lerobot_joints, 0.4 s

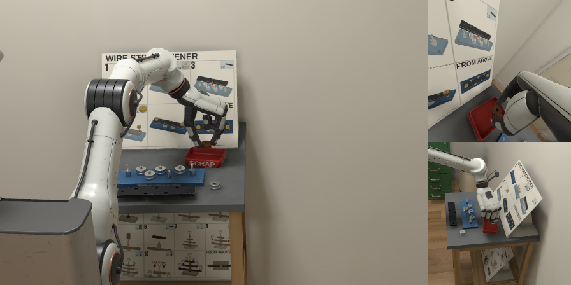R joints 3 39 66 -57 72 57, 797 -144 68, 0 1 -100, 42 -91 -1, 14, tips 21 39 176, 22 85 178, 9 64 89, -14 61 79, -31 60 72. Torso joints 362. Camera -1057 -428 994, 89 13 -45, 12 -99 -4
{"j1.pos": 3.0, "j2.pos": 39.1, "j3.pos": 66.3, "j4.pos": -56.7, "j5.pos": 71.7, "j6.pos": 57.2, "grip.pos": 10, "thumb_x.pos": 20.5, "thumb_y.pos": 39.4, "thumb_z.pos": 176.2, "index_x.pos": 22.1, "index_y.pos": 85.3, "index_z.pos": 177.9, "middle_x.pos": 9.1, "middle_y.pos": 63.5, "middle_z.pos": 89.4, "ring_x.pos": -14.0, "ring_y.pos": 61.5, "ring_z.pos": 79.0, "little_x.pos": -31.2, "little_y.pos": 59.6, "little_z.pos": 72.4, "t1.pos": 362.0}

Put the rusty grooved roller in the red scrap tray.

{"j1.pos": 2.8, "j2.pos": 40.3, "j3.pos": 66.5, "j4.pos": -57.7, "j5.pos": 71.1, "j6.pos": 59.5, "grip.pos": 0, "thumb_x.pos": 21.4, "thumb_y.pos": 52.4, "thumb_z.pos": 173.3, "index_x.pos": 24.7, "index_y.pos": 72.4, "index_z.pos": 174.1, "middle_x.pos": 8.9, "middle_y.pos": 63.5, "middle_z.pos": 89.2, "ring_x.pos": -14.2, "ring_y.pos": 61.9, "ring_z.pos": 78.6, "little_x.pos": -30.2, "little_y.pos": 58.8, "little_z.pos": 72.5, "t1.pos": 362.1}
